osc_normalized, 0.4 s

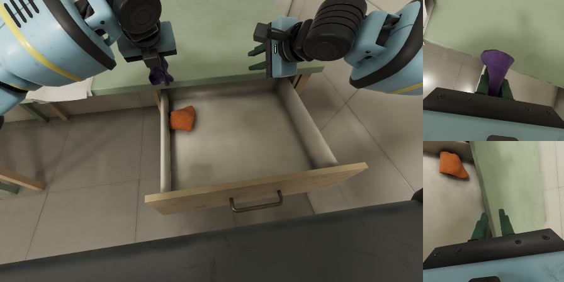R 629 -184 894, 68 30 -67, 70 1 72, 25. L 650 77 893, 50 6 -86, 13 -99 1, 17. Base. Head -8 58. Camera 217 -10 1177, 52 -7 -85, -14 -99 0

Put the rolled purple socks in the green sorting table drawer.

[0.000, 0.000, 0.000, 0.000, 0.000, 0.000, 0.55, -0.278, -0.188, -0.183, 0.139, -0.002, -0.043, 0.83, 0.000, 0.000, 0.000, 0.000, 0.000]
